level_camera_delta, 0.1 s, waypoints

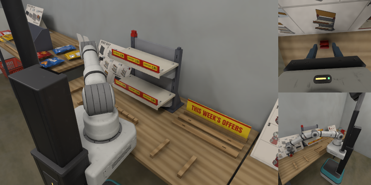R -323 775 1395, 16 97 18, 74 0 -67, 50. Base. Camera 810, 0 54 84, 100 0 0

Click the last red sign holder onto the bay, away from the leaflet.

R501505500500500500494 B499500500
